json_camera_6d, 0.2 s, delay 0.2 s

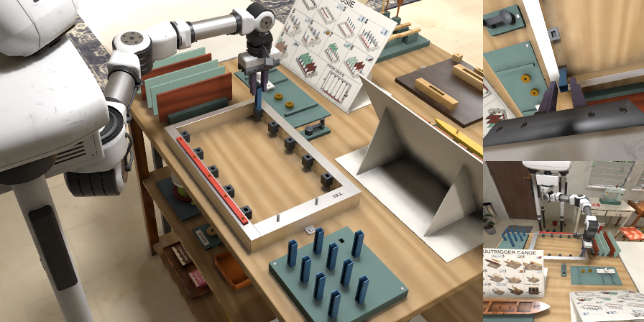R 49 -209 1590, 0 76 65, -87 32 -37, 24. Base. Camera 992, 0 -76 -65
{"arm": {"position": [0.049, -0.209, 1.590], "rotation": [0.494, 0.565, -0.661, -0.870, 0.323, -0.374], "gripper": 0.024}, "base": [0.000, 0.000, 0.000]}

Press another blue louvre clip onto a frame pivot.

{"arm": {"position": [0.056, -0.245, 1.514], "rotation": [0.493, 0.565, -0.662, -0.870, 0.322, -0.374], "gripper": 0.024}, "base": [0.000, 0.000, 0.000]}
